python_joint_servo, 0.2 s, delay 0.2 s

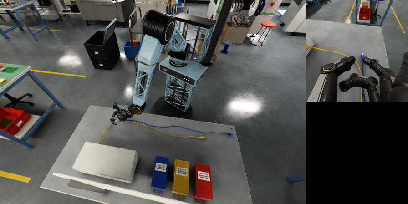R joints -11 47 -8 117 76 -40 73, 738 -136 873, 43 -65 -63, -84 -54 -1, 20, tips 0 -17 176, 30 126 156, 0 27 178, -30 -25 119. Torso joints 530. Base. Camera 946 438 1712, -48 -40 -78, -62 78 -2
arm.servo_j([-0.199, 0.829, -0.144, 2.046, 1.321, -0.698, 1.275])
arm.gripper.move(0.020)
arm.move_thumb(0.000, -0.017, 0.176)
arm.move_index(0.030, 0.126, 0.156)
arm.move_middle(0.000, 0.027, 0.178)
arm.move_ring(-0.030, -0.025, 0.119)
torso.move(0.530)
base.move(0.000, 0.000, 0.000)

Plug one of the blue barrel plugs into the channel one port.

arm.servo_j([-0.177, 0.886, -0.163, 2.002, 1.360, -0.678, 1.285])
arm.move_thumb(0.000, -0.017, 0.175)
torso.move(0.531)
